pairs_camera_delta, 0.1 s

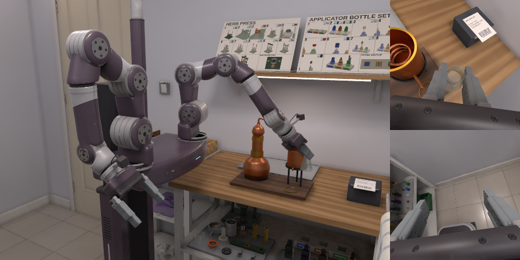R -128 215 862, 70 71 -7, -50 41 -76, 94. L 455 99 1292, 68 64 35, 27 22 -94, 28. Base. Camera 591, 0 -97 -23

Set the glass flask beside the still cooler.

R: position x=-1 y=+0 z=+0 rotation rx=+0.0 ry=+0.0 rz=-0.1 | L: position x=-42 y=+34 z=+10 rotation rx=+0.3 ry=-5.8 rz=-1.2 grip=-6 | base forward=+0 left=+0 turn_left=+0.0
